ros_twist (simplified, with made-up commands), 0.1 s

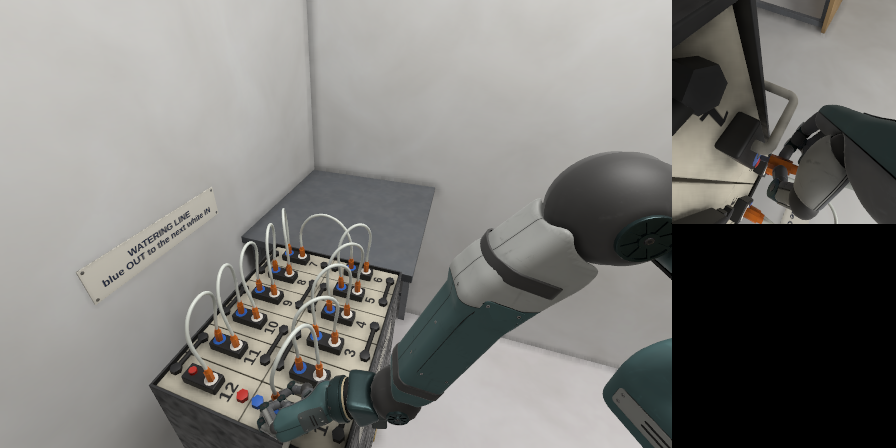R 278 651 908, 75 50 -44, -56 82 -3, 2, tips 16 33 108, 19 56 110, 6 45 63. Base. Camera -50 584 1479, 83 -13 -54, -16 -99 -1

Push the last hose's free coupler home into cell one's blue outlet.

twist: {linear: {x: -0.015, y: -0.019, z: -0.003}, angular: {x: 0.00, y: 0.00, z: 0.00}}
gripper: {position: 0.000}
thumb: {thumb_x: 0.000, thumb_y: 0.000, thumb_z: 0.000}
index: {index_x: 0.000, index_y: 0.000, index_z: 0.000}
middle: {middle_x: 0.000, middle_y: 0.000, middle_z: 0.000}
cmd_vel: {linear: {x: 0.000, y: 0.000}, angular: {z: 0.00}}
